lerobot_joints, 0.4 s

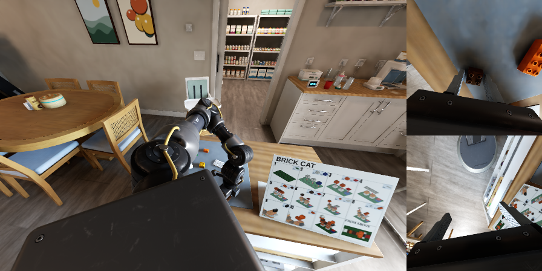R joints 126 22 -93 133 -74 32 -156, 364 -130 369, 0 0 -100, 0 100 0, 110. L joints 75 56 -111 129 -67 -27 89, 324 342 26, 0 0 -100, 94 35 0, 44. Torso joints 804. Base. Head 67 39. Camera 84 79 691, 30 72 -63, 92 -39 0
{"right_j1.pos": 126.1, "right_j2.pos": 22.2, "right_j3.pos": -92.7, "right_j4.pos": 132.5, "right_j5.pos": -74.1, "right_j6.pos": 31.8, "right_j7.pos": -156.0, "right_grip.pos": 100, "left_j1.pos": 74.7, "left_j2.pos": 56.4, "left_j3.pos": -111.4, "left_j4.pos": 129.0, "left_j5.pos": -67.4, "left_j6.pos": -27.4, "left_j7.pos": 88.8, "left_grip.pos": 40, "t1.pos": 804.0, "forward.pos": 0.0, "left.pos": 0.0, "turn_left.pos": 0.0, "pan.pos": 67.1, "tilt.pos": 38.9}

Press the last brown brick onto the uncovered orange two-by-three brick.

{"right_j1.pos": 126.1, "right_j2.pos": 22.3, "right_j3.pos": -92.8, "right_j4.pos": 132.5, "right_j5.pos": -74.1, "right_j6.pos": 31.8, "right_j7.pos": -156.0, "right_grip.pos": 100, "left_j1.pos": 74.6, "left_j2.pos": 56.6, "left_j3.pos": -111.3, "left_j4.pos": 128.9, "left_j5.pos": -67.1, "left_j6.pos": -27.6, "left_j7.pos": 88.5, "left_grip.pos": 4, "t1.pos": 804.0, "forward.pos": 0.0, "left.pos": 0.0, "turn_left.pos": 0.0, "pan.pos": 67.1, "tilt.pos": 38.9}
